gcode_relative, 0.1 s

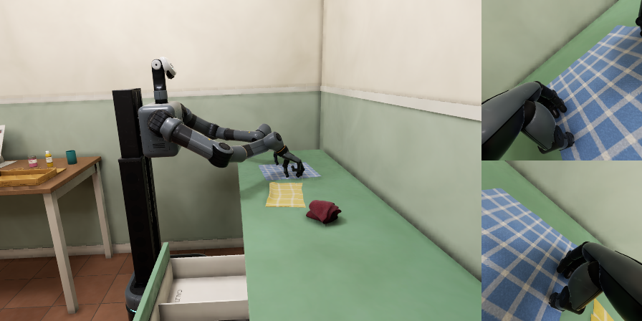R 697 -33 816, -1 1 -100, 100 2 0, 38, tips 17 19 124, 26 74 125, 6 74 124, -13 40 67. L 682 206 816, 0 1 -100, -100 -3 0, 37, tips 17 -20 124, 26 -74 124, 6 -74 125, -13 -40 67. Base. Camera 366 -1622 1338, 4 96 -26, 100 -5 -4

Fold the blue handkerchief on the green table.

T1 G91 G1 X0.0 Y0.0 Z0.0 A0.0 B0.0 C0.0 S27.7
T1 M100 (middle) 0.0 -1.6 0.1
T2 G91 G1 X0.0 Y0.0 Z0.0 A0.0 B0.0 C0.0 S28.1
